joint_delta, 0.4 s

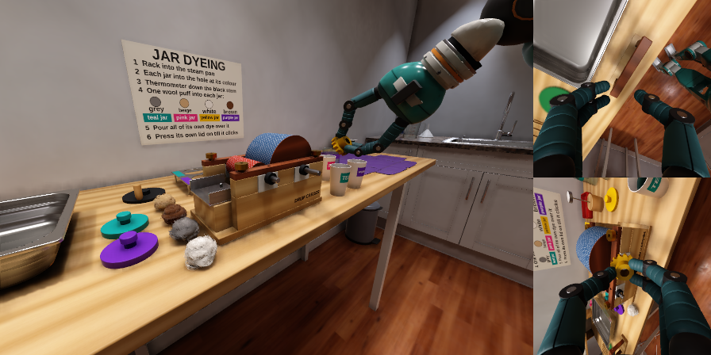R joints 24 56 10 125 -121 81 6, 492 -319 1046, 72 25 -65, -55 -36 -75, 15, tips 0 -15 145, 12 17 146, -12 17 146. L joints 88 93 -65 119 -74 91 -87, 376 326 1061, 3 1 -100, -70 -71 -3, 33, tips 0 26 145, 12 -25 147, -12 -25 147. Torso joints 482. Base. Head -21 17. Camera 195 -34 1083, 89 -34 -30, -36 -93 0

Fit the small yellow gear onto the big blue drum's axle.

R261299541558393164374485t500515494i500488496m500489496 L500500500500500501500501t500500500i500500500m500499500 B500500500
